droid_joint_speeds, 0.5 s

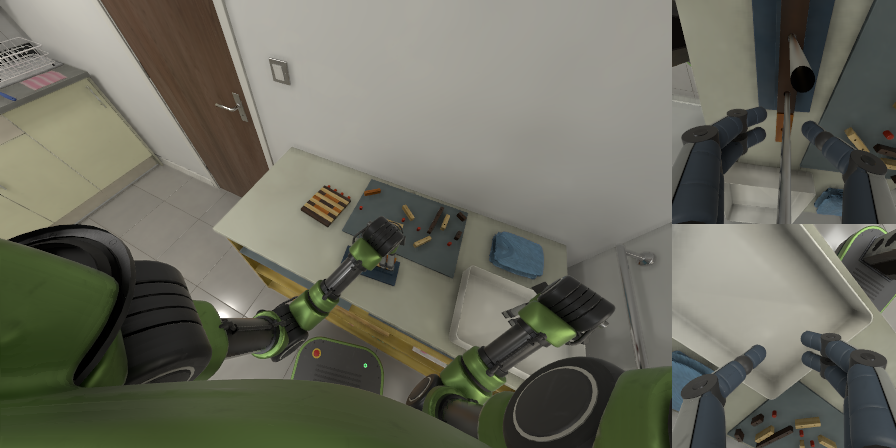R joints 38 -7 140 -12 -95 -166, 330 -447 156, 0 0 -100, -54 84 0, 35, tips 0 -27 146, 12 25 147, -12 25 147. L joints -41 8 115 -11 -83 -147, 443 -98 117, -5 -21 -98, 98 -17 -1, 35, tips 0 27 146, 12 -25 147, -12 -26 147. Torso joints 678. Base. Camera 101 13 801, 53 12 -84, 21 -98 0

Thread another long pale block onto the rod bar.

[0.00, 0.00, 0.00, 0.00, 0.00, 0.00, 0.72, 0.000, 0.000, 0.000, 0.000, 0.000, 0.000, 0.000, 0.000, 0.000, -0.14, 0.17, -0.08, -0.21, -0.17, 0.12, 0.72, 0.000, 0.000, 0.000, 0.000, 0.000, 0.000, 0.000, 0.000, 0.000, 0.000, 0.000, 0.000, 0.000]
